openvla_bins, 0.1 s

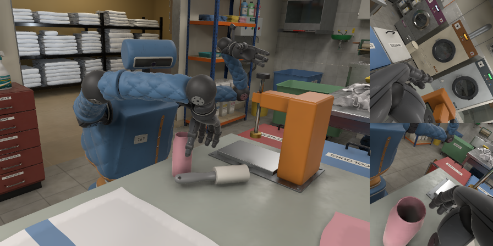R 35 66 824, -20 90 38, 48 -25 84, 88, tips 17 -6 124, 28 99 125, 6 99 124, -17 99 121. L 267 -284 1123, -11 30 -95, -94 -33 0, 96, tips 17 13 122, 29 -106 123, 6 -107 125, -18 -107 121. Camera 435, 4 -95 -32

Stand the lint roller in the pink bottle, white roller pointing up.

133 126 126 124 124 116 234 128 128 128 128 128 128 128 128 128 128 128 128 128 128 128 128 128 128 255 128 128 128 128 128 128 128 128 128 128 128 128
